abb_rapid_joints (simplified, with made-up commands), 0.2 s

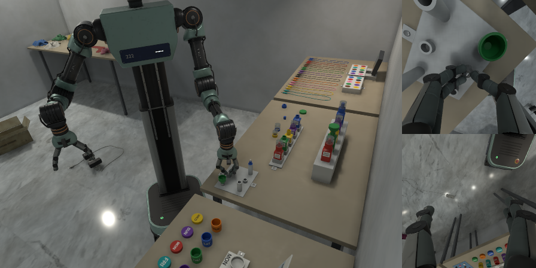R joints 0 38 110 39 -105 -90, 410 -387 222, 0 0 -100, -21 98 0, 126, tips 0 -75 146, 12 74 147, -12 74 147. L joints 14 3 68 3 -81 74, 485 260 34, 0 -1 -100, -26 -97 0, 7, tips 0 12 144, 12 -13 147, -12 -12 146. Torso joints 901. Base. Camera 1419 -7 897, -82 14 -55, 23 97 -9
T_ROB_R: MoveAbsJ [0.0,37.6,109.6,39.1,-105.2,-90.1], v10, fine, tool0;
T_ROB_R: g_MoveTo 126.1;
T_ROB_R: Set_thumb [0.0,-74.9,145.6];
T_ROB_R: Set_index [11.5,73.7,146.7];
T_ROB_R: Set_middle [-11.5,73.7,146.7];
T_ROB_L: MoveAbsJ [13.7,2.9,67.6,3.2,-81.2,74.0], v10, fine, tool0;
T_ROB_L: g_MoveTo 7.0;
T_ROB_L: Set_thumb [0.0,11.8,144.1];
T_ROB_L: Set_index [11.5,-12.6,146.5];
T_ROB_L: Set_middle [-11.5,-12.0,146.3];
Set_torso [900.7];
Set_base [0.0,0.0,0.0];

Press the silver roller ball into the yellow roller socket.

T_ROB_R: MoveAbsJ [-0.1,37.7,109.6,39.2,-105.1,-90.1], v10, fine, tool0;
T_ROB_R: Set_index [11.5,73.6,146.8];
T_ROB_R: Set_middle [-11.5,73.6,146.8];
T_ROB_L: MoveAbsJ [13.4,3.0,68.7,3.4,-82.0,74.0], v30, fine, tool0;
T_ROB_L: g_MoveTo 0.0;
T_ROB_L: Set_thumb [0.0,7.3,142.1];
T_ROB_L: Set_index [11.5,-7.1,144.5];
T_ROB_L: Set_middle [-11.5,-6.6,144.3];
Set_base [0.1,0.2,0.0];
